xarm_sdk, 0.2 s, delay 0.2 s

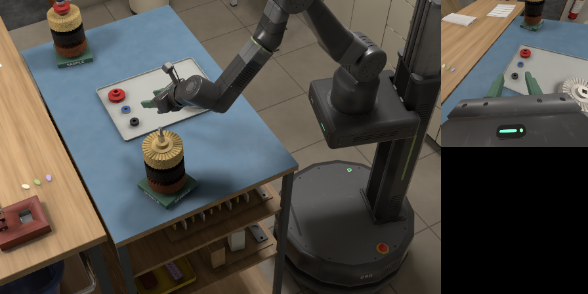R 708 16 157, 58 -59 -56, -71 -70 0, 46. Base. Camera 730 1383 1428, -11 -66 -74, -98 18 -2
arm.set_servo_cartesian([708.5, 16.5, 157.2, 179.8, -56.0, -45.5])
arm.set_gripper_position(354)
base.move(0.0, 0.0, 0.0)

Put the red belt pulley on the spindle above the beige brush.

arm.set_servo_cartesian([752.7, -65.3, 113.7, 179.7, -56.2, -44.8])
